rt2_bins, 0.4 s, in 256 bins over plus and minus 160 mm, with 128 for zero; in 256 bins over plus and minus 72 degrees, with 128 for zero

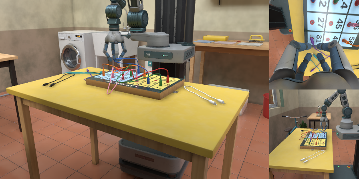R 307 -168 107, -1 0 -100, 67 -74 0, 32, tips 0 -25 157, 25 0 157, 0 26 157, -25 0 157. Base. Camera 1447 556 349, -84 -44 -31, -46 89 -1

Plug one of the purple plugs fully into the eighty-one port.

0 125 141 112 128 128 108 204 128 128 128 128 128 128 128 128 128 128 128 128 128 128 128
